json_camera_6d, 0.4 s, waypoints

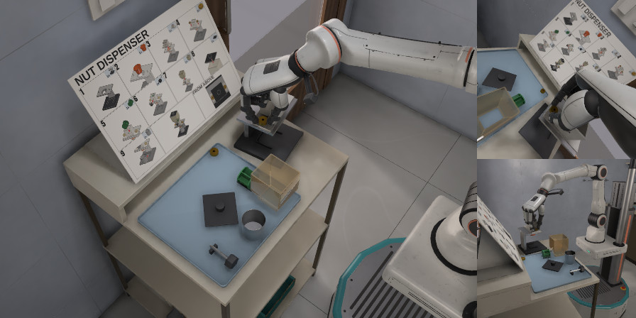R 61 -103 1286, 2 57 82, -97 -19 16, 7, tips 19 46 177, 25 85 178, 10 63 99, -14 59 88, -31 58 79. Camera 1138, 0 -59 -81
{"arm": {"position": [0.061, -0.103, 1.286], "rotation": [-0.248, 0.797, -0.551, -0.969, -0.194, 0.156], "gripper": 0.007, "thumb": [0.019, 0.046, 0.177], "index": [0.025, 0.085, 0.178], "middle": [0.010, 0.063, 0.099], "ring": [-0.014, 0.059, 0.088], "little": [-0.031, 0.058, 0.079]}}

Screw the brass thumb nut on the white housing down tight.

{"arm": {"position": [0.062, -0.105, 1.286], "rotation": [-0.247, 0.800, -0.546, -0.969, -0.195, 0.152], "gripper": 0.013, "thumb": [0.021, 0.041, 0.177], "index": [0.023, 0.091, 0.178], "middle": [0.010, 0.063, 0.097], "ring": [-0.014, 0.059, 0.088], "little": [-0.030, 0.058, 0.078]}}
